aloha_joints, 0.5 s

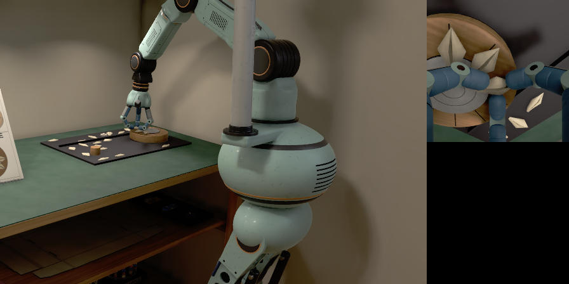R joints 6 55 81 5 38 -23, 589 -55 45, 4 4 -100, 97 23 5, 20, tips 0 -18 131, 15 8 132, -16 9 132. Torso joints 314. Base. Camera -804 1252 518, 60 -76 -25, -77 -63 9
[0.107, 0.963, 1.406, 0.080, 0.656, -0.407, 0.14, 0.000, -0.018, 0.131, 0.015, 0.008, 0.132, -0.016, 0.009, 0.132, 0.314, 0.000, 0.000, 0.000]

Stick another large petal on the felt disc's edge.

[0.107, 0.963, 1.407, 0.080, 0.655, -0.407, 0.16, 0.000, -0.020, 0.132, 0.016, 0.009, 0.132, -0.017, 0.009, 0.132, 0.314, 0.000, 0.000, 0.000]
